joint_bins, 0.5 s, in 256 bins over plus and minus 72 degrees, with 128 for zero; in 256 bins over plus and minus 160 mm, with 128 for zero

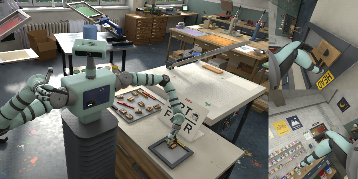R joints 30 82 29 132 66 -83 147, 396 -346 678, 88 48 3, 44 -82 35, 81, tips 13 -10 103, 18 89 104, 3 90 105. L joints 50 82 -88 85 -47 39 47, 411 427 28, 32 13 -94, -2 99 14, 67, tips 13 1 105, 17 -79 105, 3 -79 105. Torso joints 359. Base. Camera 1043 -560 1083, -65 58 -49, 63 77 9

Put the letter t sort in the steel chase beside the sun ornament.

128 128 128 128 128 128 128 255 128 128 128 128 128 128 128 128 128 129 130 126 128 124 127 129 213 128 128 128 128 128 128 128 128 128 128 128 128 128
